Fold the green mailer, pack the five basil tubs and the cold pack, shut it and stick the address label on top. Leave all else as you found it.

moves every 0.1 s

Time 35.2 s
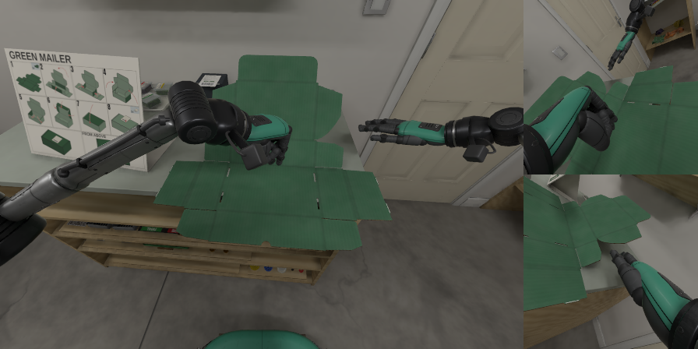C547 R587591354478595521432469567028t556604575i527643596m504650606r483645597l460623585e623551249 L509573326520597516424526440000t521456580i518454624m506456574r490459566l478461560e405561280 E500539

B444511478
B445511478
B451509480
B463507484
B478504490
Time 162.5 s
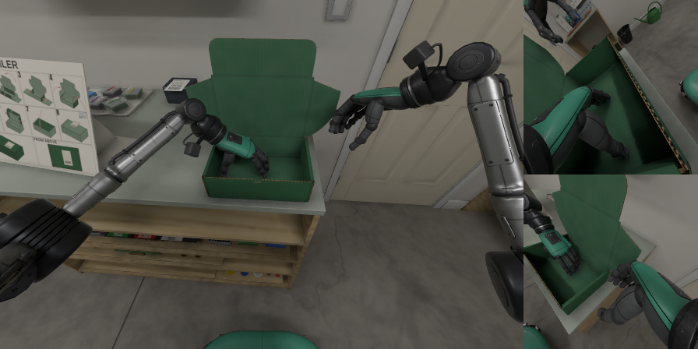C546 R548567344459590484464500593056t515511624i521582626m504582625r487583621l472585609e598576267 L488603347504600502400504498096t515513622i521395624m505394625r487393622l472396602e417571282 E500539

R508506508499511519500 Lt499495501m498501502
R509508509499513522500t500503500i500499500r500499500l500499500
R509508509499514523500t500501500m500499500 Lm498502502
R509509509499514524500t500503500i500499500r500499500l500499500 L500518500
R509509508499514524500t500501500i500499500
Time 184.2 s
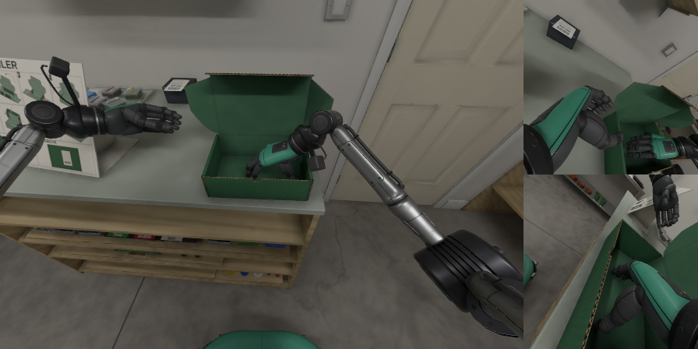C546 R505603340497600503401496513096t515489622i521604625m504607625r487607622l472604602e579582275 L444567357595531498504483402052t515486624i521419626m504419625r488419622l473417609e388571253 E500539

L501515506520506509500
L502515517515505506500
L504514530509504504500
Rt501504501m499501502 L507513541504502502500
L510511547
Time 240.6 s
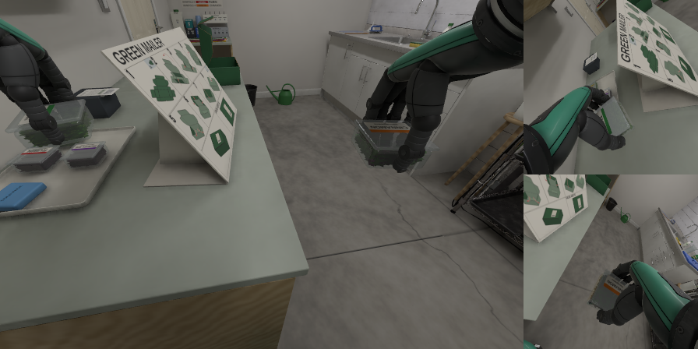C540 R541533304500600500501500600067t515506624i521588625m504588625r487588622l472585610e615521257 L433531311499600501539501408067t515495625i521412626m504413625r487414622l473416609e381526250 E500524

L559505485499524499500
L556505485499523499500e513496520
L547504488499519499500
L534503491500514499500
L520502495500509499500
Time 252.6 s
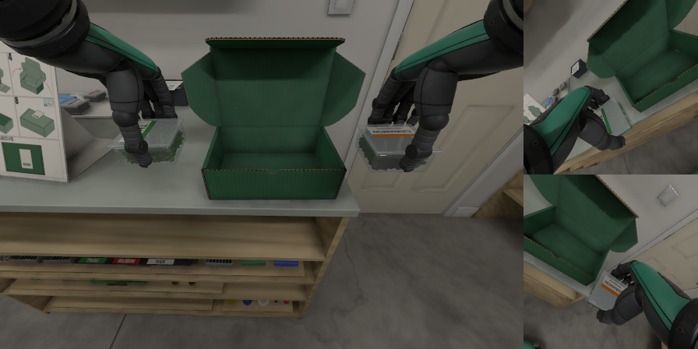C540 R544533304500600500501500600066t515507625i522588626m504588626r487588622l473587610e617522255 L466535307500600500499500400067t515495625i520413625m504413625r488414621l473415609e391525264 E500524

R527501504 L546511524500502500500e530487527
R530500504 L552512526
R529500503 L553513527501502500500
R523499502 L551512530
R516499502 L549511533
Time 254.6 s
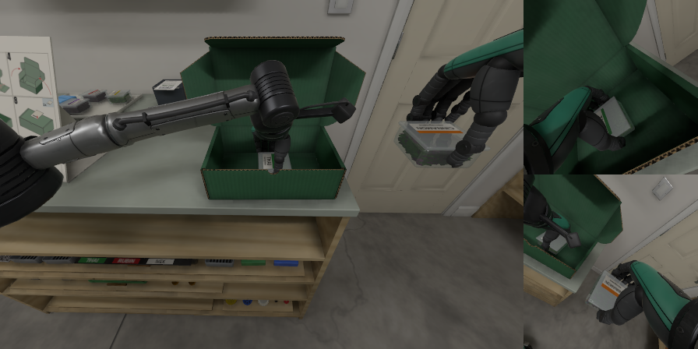C540 R558533306500600500500500600066t515506625i521588625m504588625r487587622l473587610e623526243 L509570339500600500496500400069t515496625i521412625m504413625r487414621l473414609e427533287 E500524

Lt500501500i500498500m500498500r500497500l500497500
Lt500502500i500497500m500497500r500497500l500497500
Lt500505500i500494500m500493500r500493500l501497500
Lt500505500m500493500r500492500l500494499
Li500496500l500495498
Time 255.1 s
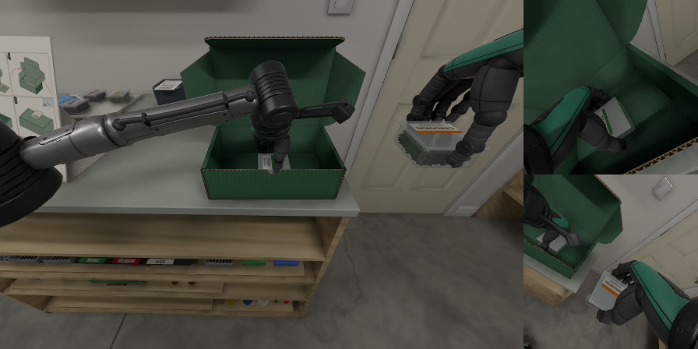C540 R558533306500600500500500600066t515506625i521588625m504588625r487587622l473587610e623526243 L509571339500600500496500400081t515501625i521405626m504405625r487405621l473408608e427533287 E500524

Ll499494498
hold
hold
L500492499
L500483499
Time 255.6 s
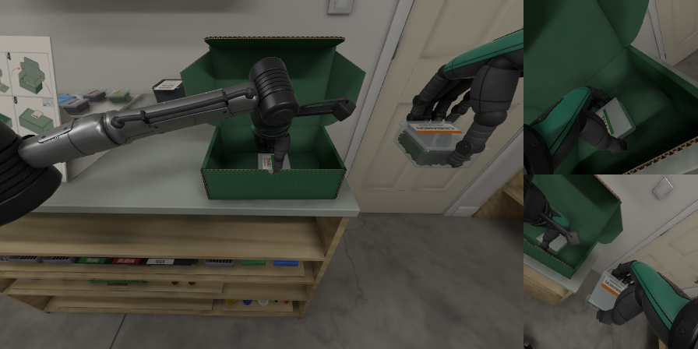C540 R558533306500600500500500600066t515506625i521588625m504588625r487587622l473587610e623526243 L509568338500600500496500400083t515502625i521404626m504404625r487404621l472403606e427533287 E500524

L500469498
L499458496
L494453491500499500500
L487456486
L473467478500499500500
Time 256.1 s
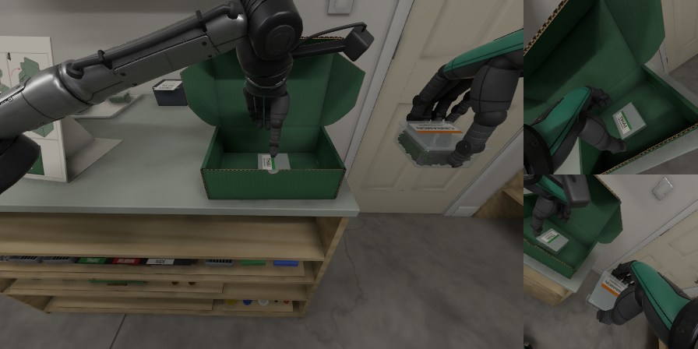C540 R558533306500600500500500600066t515506625i521588625m504588625r487587622l473587610e623526243 L505548334500600500497500400083t515502625i521404626m504404625r487404621l472403606e426525286 E500524

R499500500 L461478471500498500500e465493487
R494501501 L453486468e458496482
R487501503 L449488469499498500500e454499477
R475504508 L446490473e454502473
R462507514 L443490478e454503468
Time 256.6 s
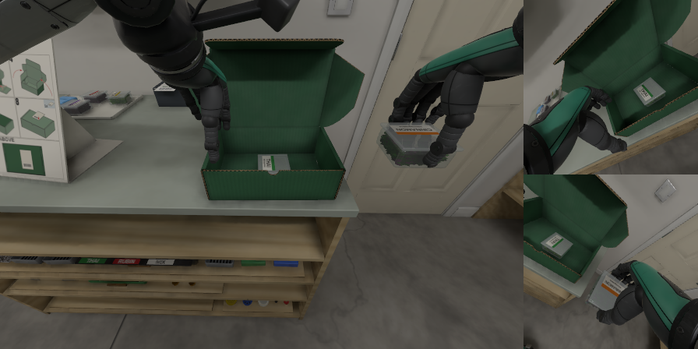C540 R551535309500600500500500600066t515506625i521588625m504588625r487587622l473587610e621525248 L479541319501600501500501400083t515502625i521404626m504404625r487404621l472403606e404524276 E500524

R453509517 L442490481499500501500
R449509518 L441489482
R447509517501500500500e466492540 L441489482
R447509518e464491536 L442489482
R450509522 L450490484
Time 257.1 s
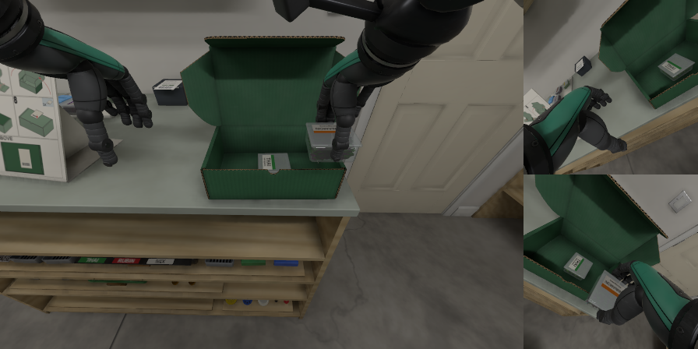C540 R524540318501600500500500600066t515506625i521588625m504588625r487587622l473587610e604521269 L450535309500600501500501400083t515502625i521404626m504404625r487404621l472403606e383527254 E500524

R453509527 L461492487
R458510534 L476496493
R464512539 L489498498
R475518535 L497499500
R485525526
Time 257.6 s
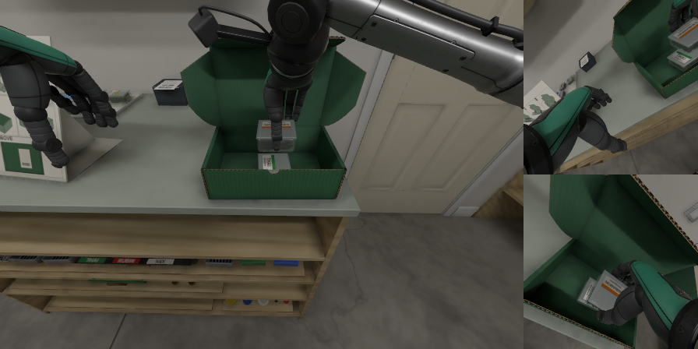C540 R506547335501600499500501600066t515506625i521588625m504588625r487587622l473587610e584522282 L441533306500600500500500400083t515502625i521404626m504404625r487404621l472403606e378528244 E500524

R494530515e497511503
R499530507
R501525502
R501519501
R500510500
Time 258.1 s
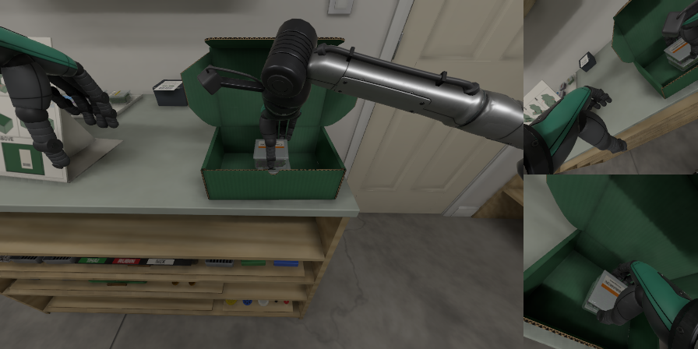C540 R504560339500600500500500600066t515506625i521588625m504588625r487587622l473587610e584528283 L441534307500600500500500400083t515502625i521404626m504404625r487404621l472403606e378528244 E500524

R500505499t500511500i500495501m501497500r500499500
Rt500504500i500498500m500499500
R501500500t500499500i500501500m500501500r500501500l500501500
Rt500499500l500502500
Rt500498500i500502500m500502500r500503500l500502500
R500500500t500498500i500502500m500503500r500503500l500502499
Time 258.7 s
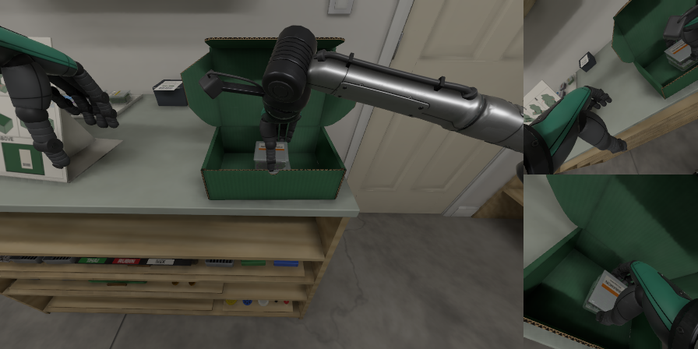C540 R505561339500600500500500600070t515504624i521590625m504589625r487589622l473589609e584528283 L441534307500600500500500400083t515502625i521404626m504404625r487404621l472403606e378528244 E500524

Rt500494500i500506500m500506500r500506500l500506498
Rt500494500i500506500m500506500r500506500l500508497
Ri500504500l499507497
Rl499504498
hold
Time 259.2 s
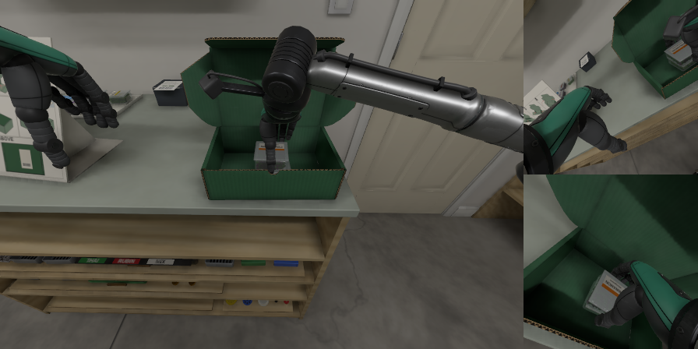C540 R505561339500600500500500600083t515498624i521596625m504596625r487596622l472596607e584528283 L441534307500600500500500400083t515502625i521404626m504404625r487404621l472403606e378528244 E500524

hold
R500493500
R500486499
R502476496
R505469491
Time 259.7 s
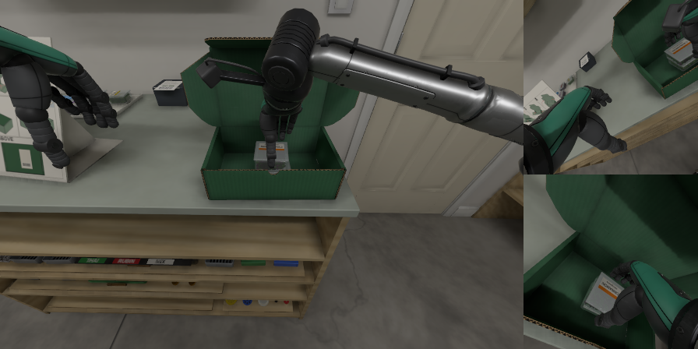C540 R505556338500600500500500600083t515498624i521596625m504596625r487596622l472597606e584526283 L441534307500600500500500400083t515502625i521404626m504404625r487404621l472403606e378528244 E500524

R513468483e513485492
R521471474 L501499499
R531478466 L504499499
R538483461 L508499499
R542484459 L517500498
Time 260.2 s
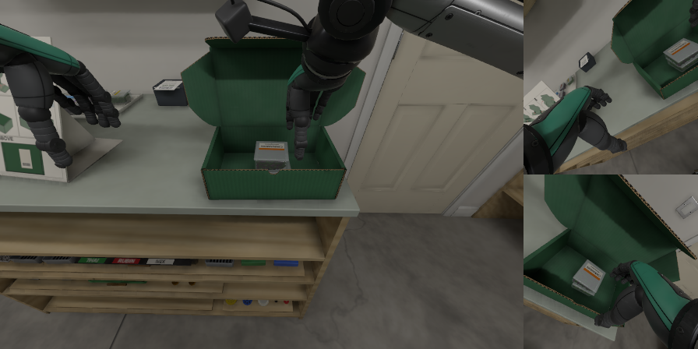C540 R517543324500600501500499600083t515498624i521596625m504596625r487596622l472597606e596522276 L442533306500600500500500400083t515502625i521404626m504404625r487404621l472403606e378528245 E500524

R543483460 L526500496
R542483463e535497466 L532500495e513490523
R538484467 L534500495e515490524
R529486474 L528499496
R520491482 L520500497
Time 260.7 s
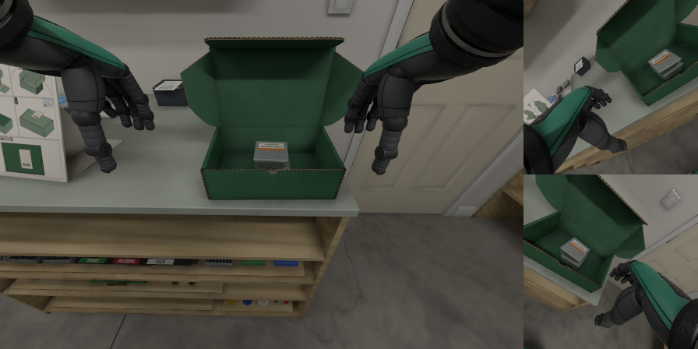C540 R537535306500600501500499600083t515498624i521596625m504596625r487596622l472597606e613521260 L457533304500600500500500400083t515502625i521404626m504404625r487404621l472403606e385524257 E500524

R510495491 L509500499
R503498497
hold
hold
hold
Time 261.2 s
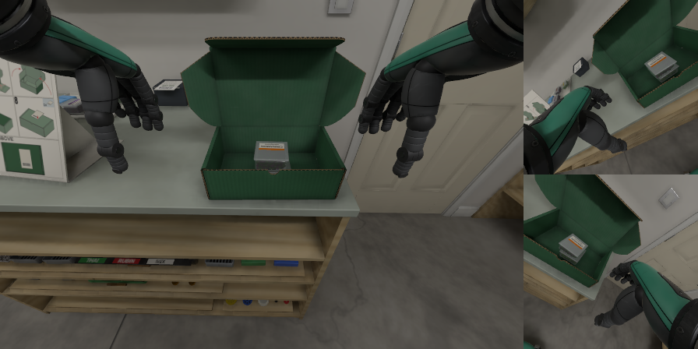C540 R540533304500600500500500600083t515498624i521596625m504596625r487596622l472597606e615521257 L460534304500600500500500400083t515502625i521404626m504404625r487404621l472403606e386524258 E500524

B500502500
B500506500
B500510500
B499514500
B499518499
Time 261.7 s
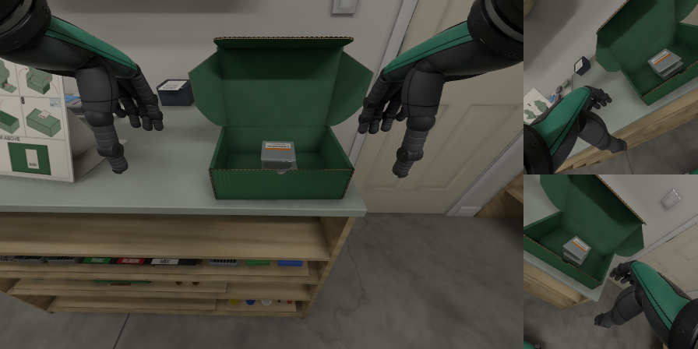C540 R540534304500600500500500600083t515498624i521596625m504596625r487596622l472597606e616521257 L460534304500600500500500400083t515502625i521404626m504404625r487404621l472403606e387524258 E500524

B499523499
B499527499
L499500500 B499531499
B499534499
B499538499
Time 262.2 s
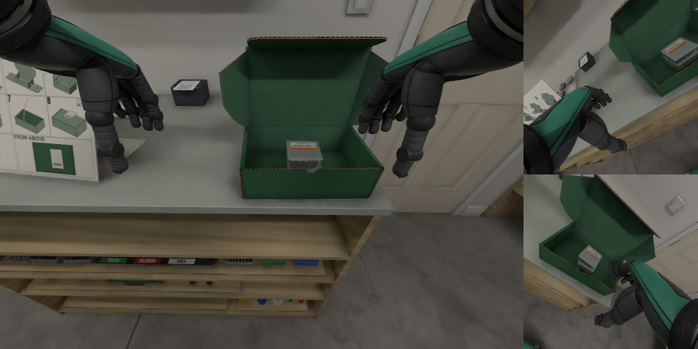C540 R540534304500600500500500600083t515498624i521596625m504596625r487596622l472597606e617521257 L460533304500600500500500400083t515502625i521404626m504404625r487404621l472403606e388524259 E500524

B499542498
B499546498
B498549498
B498552499
B498555498
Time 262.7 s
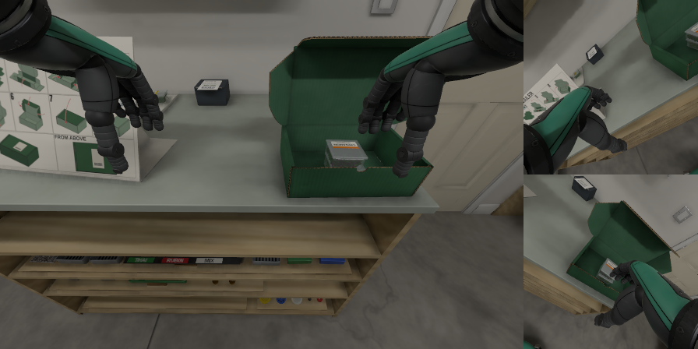C540 R540534304500600500500500600083t515498624i521596625m504596625r487596622l472597606e618521258 L460533304500600500500500400083t515502625i521404626m504404625r487404621l472403606e389524259 E500524

B498557498
B498560498
B498562498
B498565498
B498566498
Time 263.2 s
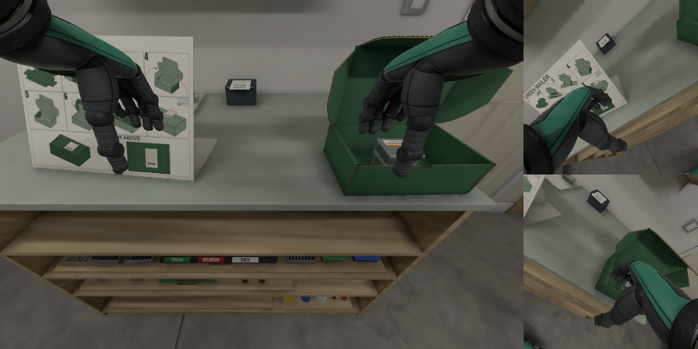C540 R540534304500600500500500600083t515498624i521596625m504596625r487596622l472597606e618521258 L460533304500600500500500400083t515502625i521404626m504404625r487404621l472403606e390524259 E500524

B498568498
B498569498
B498571497
B498571497
B498572498
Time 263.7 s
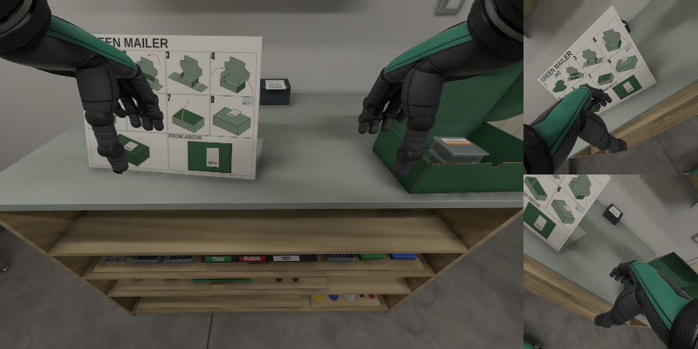C540 R540533304500600500500500600083t515498624i521596625m504596625r487596622l472597606e619521258 L460533304500600500500500400083t515502625i521404626m504404625r487404621l472403606e390524259 E500524

B498572498
B498572497
B498572497
B498572498
B497571498
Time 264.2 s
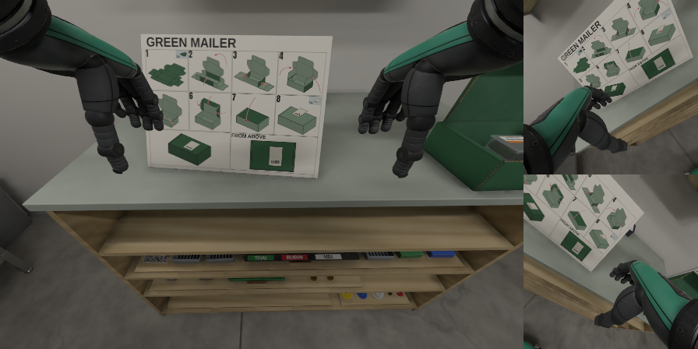C540 R540534304500600500500500600083t515498624i521596625m504596625r487596622l472597606e619521258 L460533304500600500500500400083t515502625i521404626m504404625r487404621l472403606e390524259 E500524

B497570498
B498569498
B498567498
B498566498
B498564498
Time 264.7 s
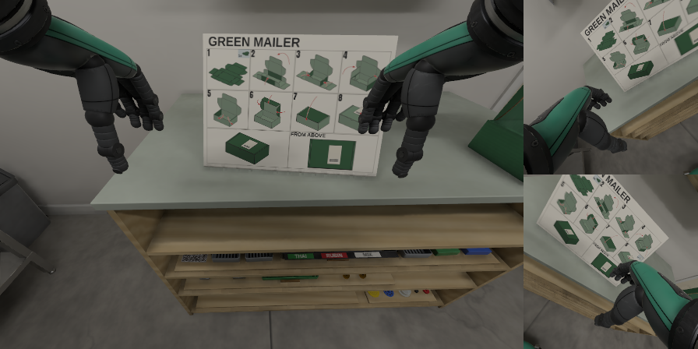C540 R540534304500600500500500600083t515498624i521596625m504596625r487596622l472597606e618521257 L460533304500600500500500400083t515502625i521404626m504404625r487404621l472403606e390524259 E500524

B498562497
B498559498
B498557498
B499554498
B499551498
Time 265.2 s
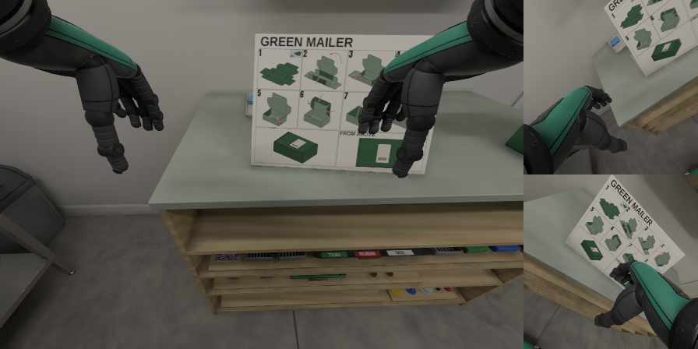C540 R540533304500600500500500600083t515498624i521596625m504596625r487596622l472597606e618521258 L460533304500600500500500400083t515502625i521404626m504404625r487404621l472403606e389524259 E500524

B499547499
B498544499
B498541498
B499538498
B499534499
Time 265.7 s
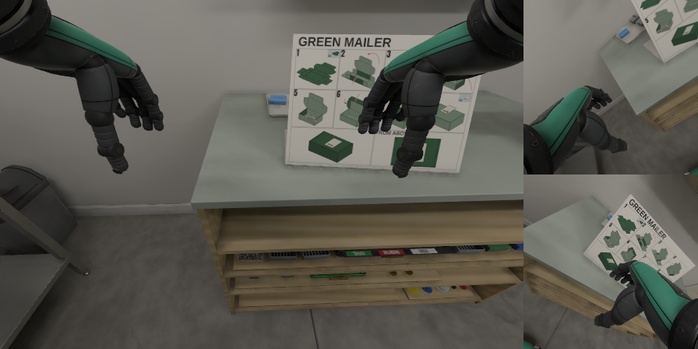C540 R540533304500600500500500600083t515498624i521596625m504596625r487596622l472597606e617521258 L460533304500600500500500400083t515502625i521404626m504404625r487404621l472403606e388524259 E500524

B499529500
B499525499
B500522499
B499518499
B499513500
